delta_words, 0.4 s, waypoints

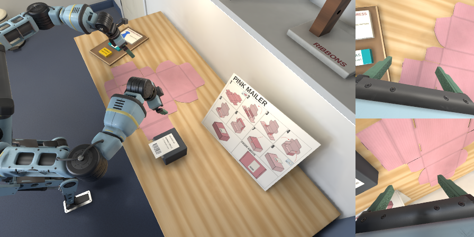R -77 778 595, 28 88 38, -38 -26 89, 110. L -275 809 980, 35 91 20, 48 0 -88, 110. Base. Camera 1694, 0 84 54, 100 0 0

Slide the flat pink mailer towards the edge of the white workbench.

R right 18 up 11 near 8 tipnear 12 ccw 6 tipright 10 L right 0
